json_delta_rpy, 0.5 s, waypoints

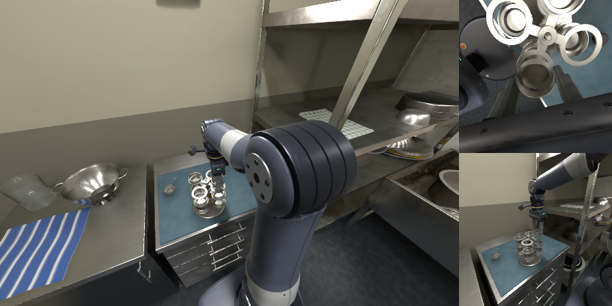R 433 5 210, -1 0 -100, 98 -17 -1, 52. Base. Camera 21 121 671, 73 -30 -61, -38 -93 0

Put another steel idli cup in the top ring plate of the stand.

{"arm": {"position": {"x": -0.2, "y": -0.1, "z": -27.6}, "rotation": {"roll": 0.0, "pitch": 0.1, "yaw": 0.0}, "grip": 0.40}, "base": {"forward": 0.1, "left": 0.0, "turn_left": 0.0}}
